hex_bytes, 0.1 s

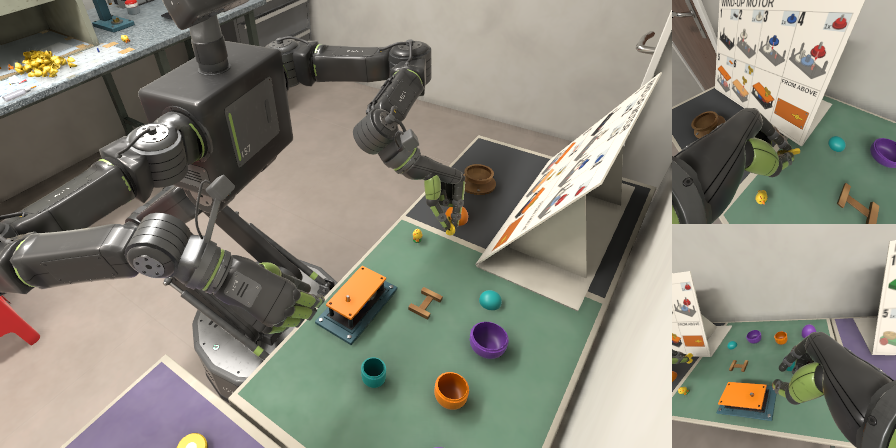R -70 527 436, 50 72 48, 68 2 -74, 5, tips 15 32 124, 16 61 126, 6 43 74, -10 40 66, -22 39 59. L 182 594 654, 17 84 -52, -95 0 -32, 0, tips 15 -37 124, 17 -51 125, 7 -44 64, -10 -41 57, -22 -41 52. Camera 683, -4 67 74, 100 6 0

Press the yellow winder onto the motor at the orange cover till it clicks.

800800800800800800F118008008008008008008008008008008008008008008008628E381A78181489FFFF800800800800800800800800800800800800800800800
